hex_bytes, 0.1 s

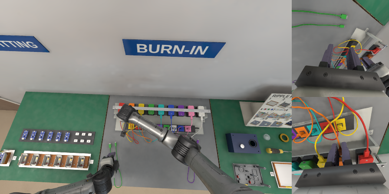R -99 799 157, 1 100 1, -100 1 5, 11. L -188 789 -66, -1 89 45, -20 -45 87, 38. Base. Head 0 69. Camera 942, 0 93 36, 100 0 0

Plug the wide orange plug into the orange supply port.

7D9806800800800800FEC80080080080080080098A800800800800800
